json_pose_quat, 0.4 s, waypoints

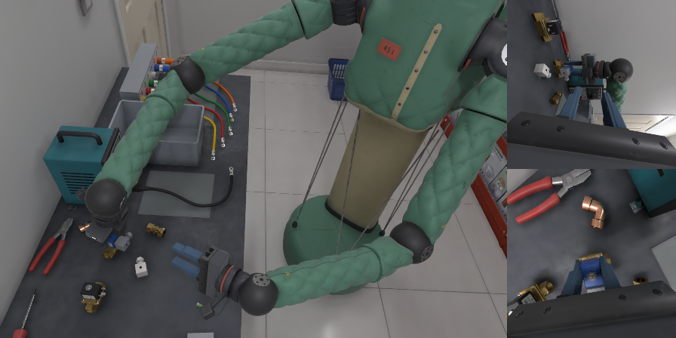R 949 -381 53, 7 -21 -98, -95 -32 0, 30. L 899 -150 166, 20 -98 -6, -25 -11 96, 37. Camera 1147 204 940, -55 -38 -74, -62 78 7
{"right": {"position": [0.949, -0.381, 0.053], "rotation": [0.065, 0.807, -0.580, 0.091], "gripper": 0.030}, "left": {"position": [0.899, -0.150, 0.166], "rotation": [0.665, 0.729, -0.022, 0.161], "gripper": 0.037}}

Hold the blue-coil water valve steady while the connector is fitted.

{"right": {"position": [0.950, -0.381, 0.052], "rotation": [0.063, 0.807, -0.580, 0.090], "gripper": 0.059}, "left": {"position": [0.900, -0.150, 0.166]}}
